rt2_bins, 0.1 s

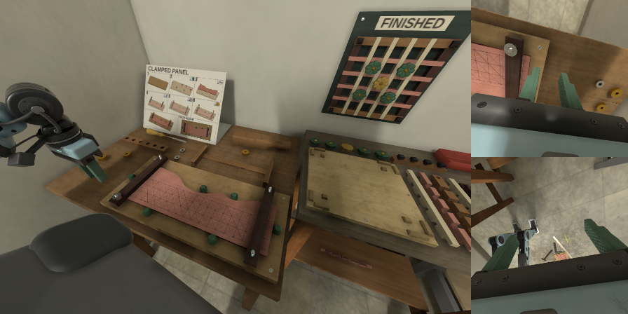R 379 -399 955, 0 1 -100, 1 -100 -1, 110. L 292 534 894, 0 -1 -100, -13 99 -1, 32. Base. Head 29 41. Camera 215 40 1228, 66 36 -66, 48 -88 0

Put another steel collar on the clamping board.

0 128 128 128 128 128 128 0 130 147 128 128 128 128 180 128 128 128 128 128
